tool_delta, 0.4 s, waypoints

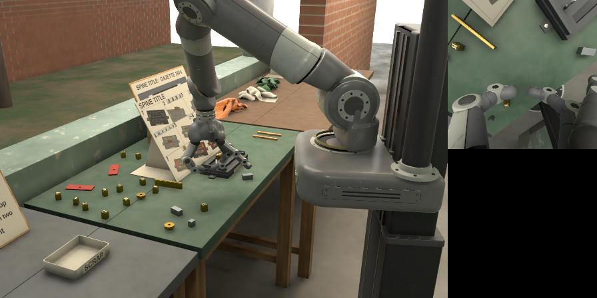R -51 578 1350, 2 100 2, 95 -3 32, 20, tips 0 -23 158, 30 124 157, 0 21 161, -30 124 158. Base. Camera 1462, 0 35 94, 100 0 0

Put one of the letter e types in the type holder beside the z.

R415460521496500470499t500500500i500500500m500499500r500500500 B500500500
